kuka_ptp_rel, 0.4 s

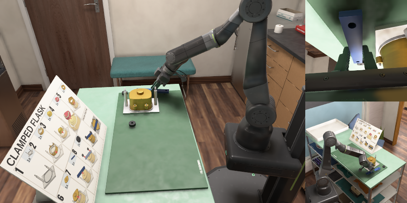R joints 10 21 100 18 26 -28, 553 -117 46, 56 4 -82, -8 100 0, 26. Torso joints 329. Base. Camera 353 864 652, 17 -81 -56, -98 -19 -2

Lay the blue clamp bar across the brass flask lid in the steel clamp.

PTP_REL {A1 -5.87, A2 -5.26, A3 -5.66, A4 -6.37, A5 9.95, A6 8.73}
GRIP(0.0)
